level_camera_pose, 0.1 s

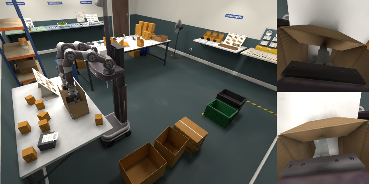R -725 933 1233, 0 100 1, 78 0 63, 0. L -600 931 1081, 1 100 0, -78 1 -63, 0. Base. Camera 1854, 2 59 81, 100 -3 0
R319733558500600501578500563000 L350733520501600500422501437000 B500500500

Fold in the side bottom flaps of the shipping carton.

R315738563500600500578500563000 L354737516500600500422500437000
